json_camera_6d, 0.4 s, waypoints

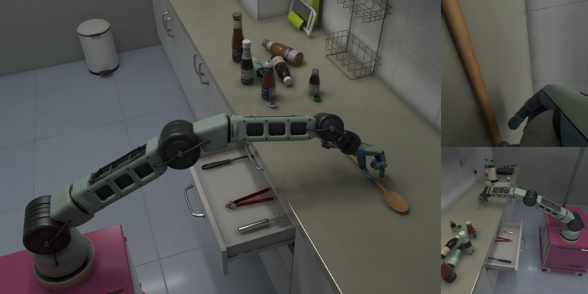R 457 85 1279, 33 94 5, 92 -33 20, 9, tips 13 24 103, 13 55 104, 5 37 62, -8 34 55, -18 33 49. Camera 1810, -6 -75 -66
{"arm": {"position": [0.457, 0.085, 1.279], "rotation": [-0.209, 0.025, 0.978, 0.920, -0.334, 0.205], "gripper": 0.009, "thumb": [0.013, 0.024, 0.103], "index": [0.013, 0.055, 0.104], "middle": [0.005, 0.037, 0.062], "ring": [-0.008, 0.034, 0.055], "little": [-0.018, 0.033, 0.049]}}

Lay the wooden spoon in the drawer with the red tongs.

{"arm": {"position": [0.458, 0.099, 1.291], "rotation": [-0.208, 0.025, 0.978, 0.920, -0.335, 0.205], "gripper": 0.009, "thumb": [0.013, 0.023, 0.105], "index": [0.013, 0.058, 0.105], "middle": [0.005, 0.036, 0.063], "ring": [-0.008, 0.034, 0.056], "little": [-0.018, 0.033, 0.050]}}
